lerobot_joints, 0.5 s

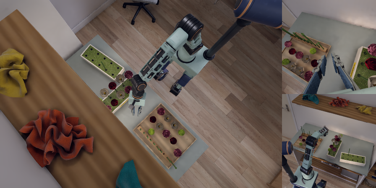R joints 14 20 8 98 25 41 -56, 623 16 248, 42 28 -86, 54 -84 0, 22. Torso joints 302. Base. Camera 647 80 1260, -13 -12 -98, -66 75 0
{"j1.pos": 14.1, "j2.pos": 19.9, "j3.pos": 8.3, "j4.pos": 98.4, "j5.pos": 25.3, "j6.pos": 40.7, "j7.pos": -55.9, "grip.pos": 16, "t1.pos": 302.1, "forward.pos": 0.0, "left.pos": 0.0, "turn_left.pos": 0.0}

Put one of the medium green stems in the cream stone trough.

{"j1.pos": 5.7, "j2.pos": 29.2, "j3.pos": 9.1, "j4.pos": 94.0, "j5.pos": 22.0, "j6.pos": 33.6, "j7.pos": -49.6, "grip.pos": 16, "t1.pos": 302.1, "forward.pos": 0.0, "left.pos": 0.0, "turn_left.pos": 0.0}
